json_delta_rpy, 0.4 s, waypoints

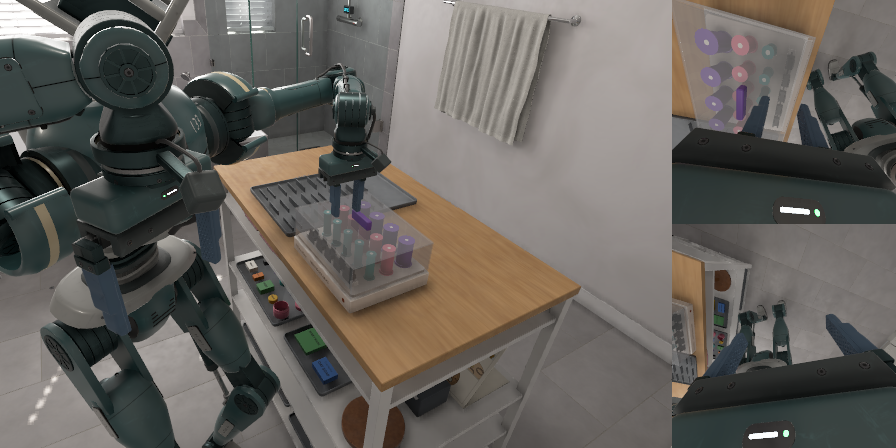R 349 -227 380, 0 0 -100, 0 -100 0, 110. L 312 264 211, 1 1 -100, -54 -84 -1, 40. Base. Camera 635 -449 662, -37 76 -53, 89 46 5

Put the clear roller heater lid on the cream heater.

{"done": true}
